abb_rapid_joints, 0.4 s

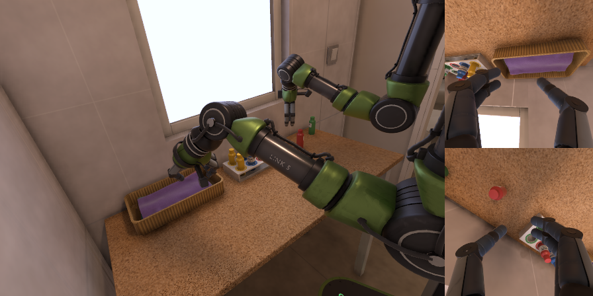R joints 12 -1 118 -33 -93 -130, 450 -357 164, 0 2 -100, -33 94 1, 39, tips 0 -29 146, 12 28 146, -12 28 147. L joints -5 -5 120 -17 -66 -113, 558 159 192, 44 -38 -82, 65 76 0, 60, tips 0 39 146, 12 -38 147, -12 -38 147. Torso joints 700. Base. Camera 189 519 517, 52 -72 -45, -84 -53 -13
T_ROB_R: MoveAbsJ [12.0,-1.1,118.3,-32.6,-93.4,-130.0], vmax, fine, tool0;
T_ROB_R: g_MoveTo 39.3;
T_ROB_R: Set_thumb [0.0,-28.8,145.5];
T_ROB_R: Set_index [11.5,27.6,146.5];
T_ROB_R: Set_middle [-11.5,27.6,146.6];
T_ROB_L: MoveAbsJ [-5.3,-4.6,119.6,-17.0,-66.3,-112.5], vmax, fine, tool0;
T_ROB_L: g_MoveTo 60.0;
T_ROB_L: Set_thumb [0.0,39.2,145.8];
T_ROB_L: Set_index [11.5,-37.9,146.8];
T_ROB_L: Set_middle [-11.5,-38.0,146.5];
Set_torso [699.5];
Set_base [0.0,0.0,0.0];

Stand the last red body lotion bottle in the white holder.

T_ROB_R: MoveAbsJ [21.1,-3.6,118.0,-29.1,-86.2,-135.5], vmax, fine, tool0;
T_ROB_R: g_MoveTo 41.5;
T_ROB_R: Set_thumb [0.0,-29.1,145.5];
T_ROB_R: Set_index [11.5,28.6,146.5];
T_ROB_R: Set_middle [-11.5,28.6,146.6];
T_ROB_L: MoveAbsJ [-5.3,-4.5,119.6,-17.0,-66.3,-112.5], vmax, fine, tool0;
T_ROB_L: g_MoveTo 60.2;
T_ROB_L: Set_thumb [0.0,39.4,145.8];
T_ROB_L: Set_index [11.5,-38.3,146.8];
T_ROB_L: Set_middle [-11.5,-37.5,146.5];
